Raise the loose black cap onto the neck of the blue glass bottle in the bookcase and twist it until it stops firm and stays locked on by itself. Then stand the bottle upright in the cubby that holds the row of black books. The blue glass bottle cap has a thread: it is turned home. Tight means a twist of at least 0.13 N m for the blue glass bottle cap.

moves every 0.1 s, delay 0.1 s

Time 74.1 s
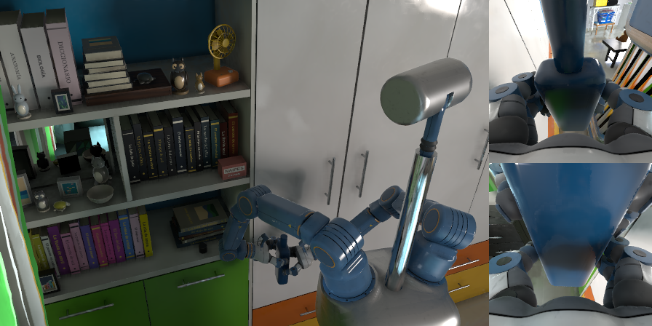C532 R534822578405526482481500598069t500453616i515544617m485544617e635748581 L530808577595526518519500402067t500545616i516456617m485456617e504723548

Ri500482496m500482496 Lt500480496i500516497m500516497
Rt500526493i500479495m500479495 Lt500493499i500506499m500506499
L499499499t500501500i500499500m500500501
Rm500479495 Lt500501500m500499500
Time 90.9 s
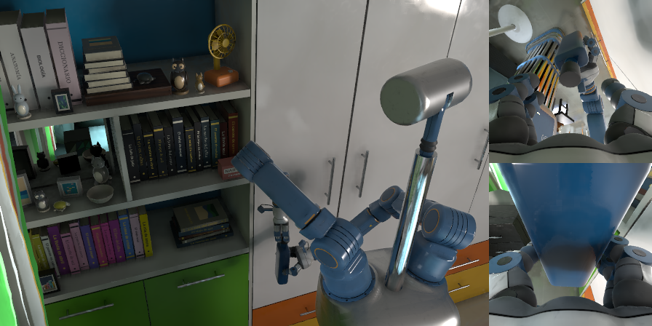C532 R534822578405526482481500598067t500454616i516543617m485543617e634748581 L532777577514599495516503599080t500553616i515450618m484451618e500672528

L495499499499460506500
L495499499499457506500
L495498498499457506500
L494498498498457506500
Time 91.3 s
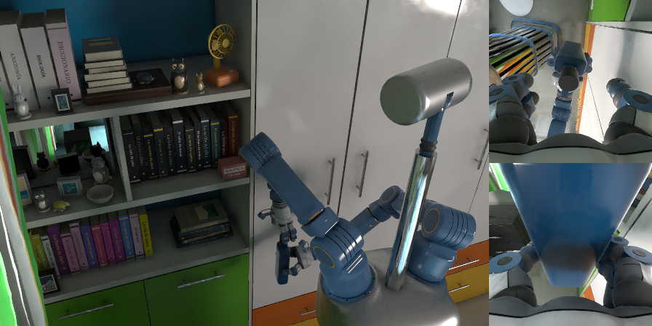C532 R534822578405526482481500598067t500454616i516543617m485543617e634748581 L529777577507600500453503588095t500560616i515443618m484442618e506665529

L494498499497456505500
L494500498496456503500
L493500498495456502500
L493500498494456501500
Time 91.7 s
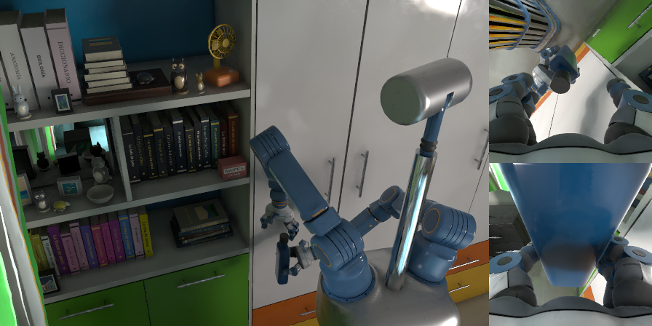C532 R534822578405526482481500598067t500454616i516543617m485543617e634748581 L526777576501600497408502539095t500560616i515442618m484442618e513661532

L493501499494456500500
L492501498493457500500
L493501498493457499500
L492501498493459498500
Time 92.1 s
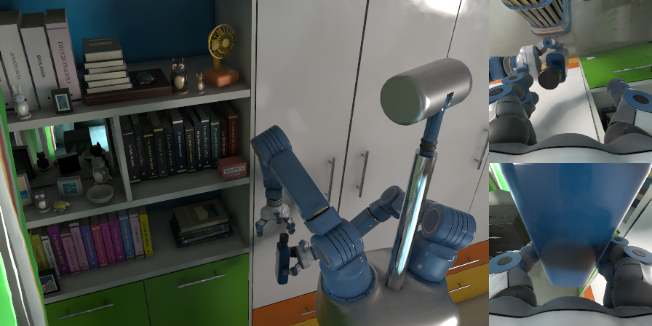C532 R534822578405526482481500598067t500454616i516543617m485543617e634748581 L523777576506599489404502473095t500560616i515442618m484442618e514662534

L491502498493462496500
L490504497492466491500
L489506497492470487500
L487507497492472484500
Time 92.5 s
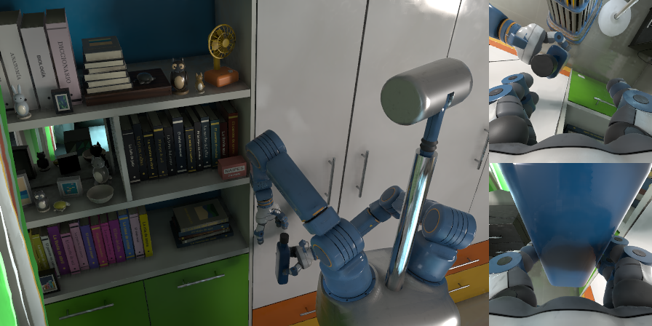C532 R534822578405526482481500598067t500454616i516543617m485543617e634748581 L520778575520597485430503429095t500560616i515442618m484442618e510666534

L488507497492472483500
L488507497492472483500
L489507497493473483500
L490510497494475482500
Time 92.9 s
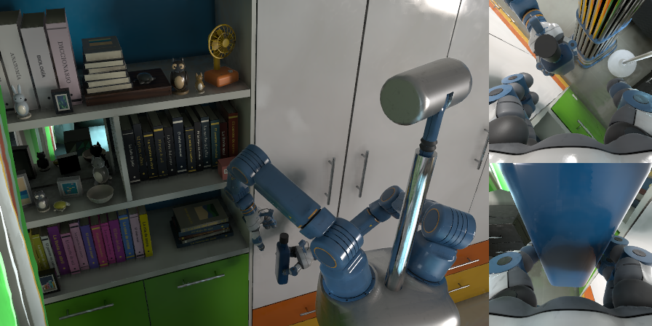C532 R534822578405526482481500598067t500454616i516543617m485543617e634748581 L514781574549586488468505405096t500560616i515442618m484442618e499676530

L493514498495478480500
L498520499497483478500
L503525500499488477500
L506528500501491476500
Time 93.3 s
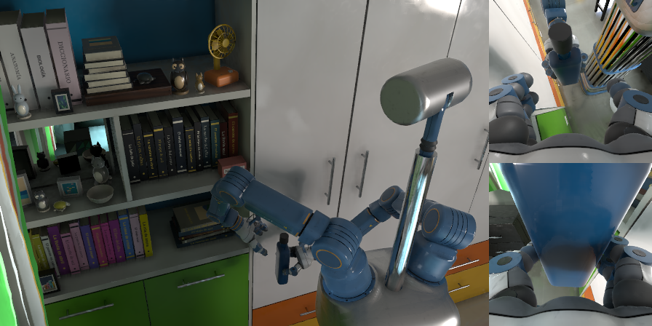C532 R534822578405526482481500598067t500454616i516543617m485543617e634748581 L511788573574567503502502400096t500560616i515442618m484442618e489692526

L509529501502492476500t500498500i500501500m500502500
L513528502503493478500m500501500
L519526503502494481500t500489501i500507501m500508501
L526519504501496489500t500497500i500503500m500503500
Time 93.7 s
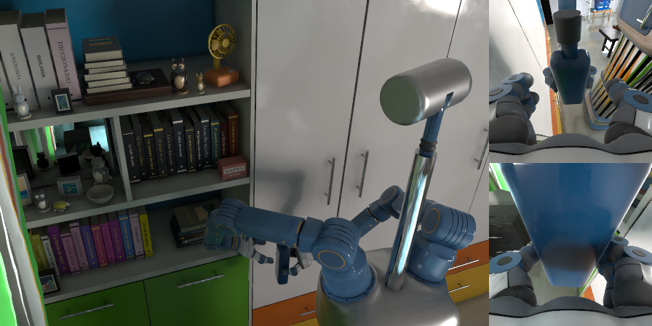C532 R534822578405526482481500598067t500454616i516543617m485543617e634748581 L515802574593533516516501401093t500559616i515443618m484443618e485720523

L531512505501498496500t500491500i500507500m500507500
L529508504t500502499i500499499m500500499
L522506503t500496500i500502500m500503500
L512503502t500487499i500510500m500511500
